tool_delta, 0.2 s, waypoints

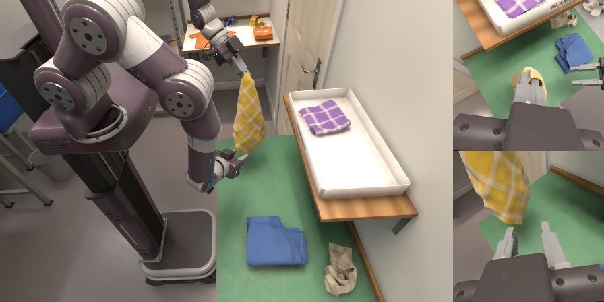R -3 637 564, 46 49 74, 84 4 -54, 36. L 32 438 742, 56 73 -40, -63 5 -77, 2. Base. Camera 1653, -5 73 68, 100 7 0

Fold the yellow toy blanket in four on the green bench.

R495487501497504500500 L502499503511499487498 B500500500
